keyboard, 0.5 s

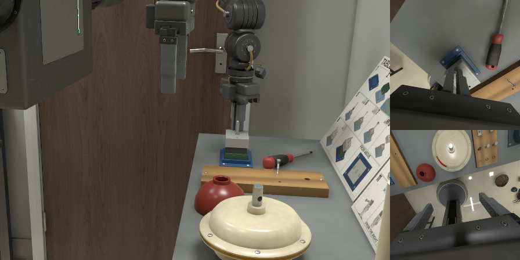R -27 150 791, 0 100 0, -11 0 -99, 110. L 124 359 1254, 0 100 0, 54 0 -84, 7. Base. Camera 444, 1 29 96, 100 -4 0

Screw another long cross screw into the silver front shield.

L> f1 z15
